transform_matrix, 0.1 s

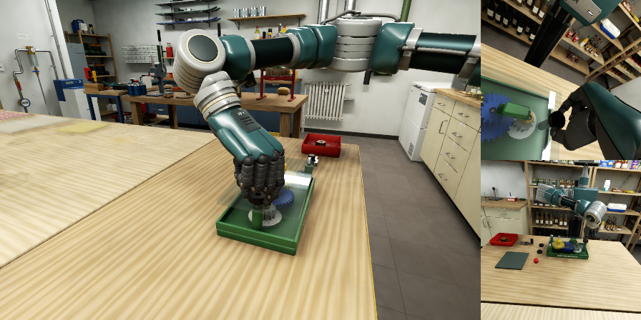R 492 -1 90, 0 -1 -100, -95 30 -1, 12, tips 14 28 124, 15 66 125, 7 44 69, -10 40 61, -21 40 55. Base. Camera 383 331 290, 35 -86 -37, -93 -38 -1
matrix: -0.303 -0.953 0.003 0.492 -0.953 0.303 -0.007 -0.001 0.005 -0.005 -1.000 0.090; gripper: 0.012; thumb: 0.014 0.028 0.124; index: 0.015 0.066 0.125; middle: 0.007 0.044 0.069; ring: -0.010 0.040 0.061; little: -0.021 0.040 0.055
base: 0.000 0.000 0.000

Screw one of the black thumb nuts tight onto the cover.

matrix: -0.739 -0.674 -0.001 0.492 -0.674 0.739 0.003 -0.001 -0.001 0.002 -1.000 0.091; gripper: 0.000; thumb: 0.017 0.047 0.118; index: 0.018 0.046 0.119; middle: 0.007 0.044 0.066; ring: -0.010 0.040 0.059; little: -0.021 0.040 0.053
